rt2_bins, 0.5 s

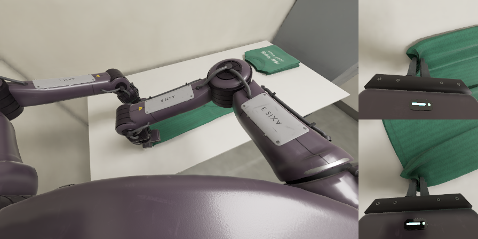R 360 139 18, 23 -2 -97, 14 -99 5, 8. L 538 213 18, 26 -2 -97, 14 -99 6, 9. Base. Head 0 58. Camera 124 2 603, 53 0 -85, 0 -100 0

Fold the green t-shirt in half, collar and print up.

0 128 123 128 128 128 128 247 129 123 128 129 128 128 245 128 128 128 128 128
